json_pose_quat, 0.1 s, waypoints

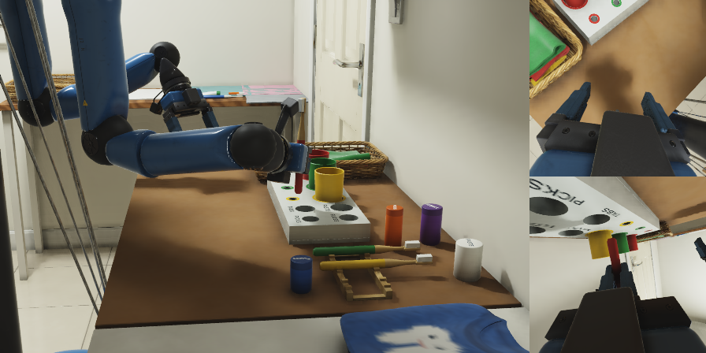R 392 -415 123, 81 47 -35, -50 87 0, 14. L 377 -58 106, 8 -57 -82, -99 -15 0, 94. Base. Camera -384 -1379 447, 56 78 -27, 81 -58 0
{"right": {"position": [0.392, -0.415, 0.123], "rotation": [0.549, -0.212, 0.795, 0.147], "gripper": 0.014}, "left": {"position": [0.377, -0.058, 0.106], "rotation": [0.197, 0.725, -0.620, 0.226], "gripper": 0.094}, "base": [0.000, 0.000, 0.000]}

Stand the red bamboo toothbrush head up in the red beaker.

{"right": {"position": [0.424, -0.348, 0.120], "rotation": [0.563, -0.221, 0.781, 0.159], "gripper": 0.008}, "left": {"rotation": [0.193, 0.727, -0.619, 0.226]}, "base": [0.000, 0.000, 0.001]}
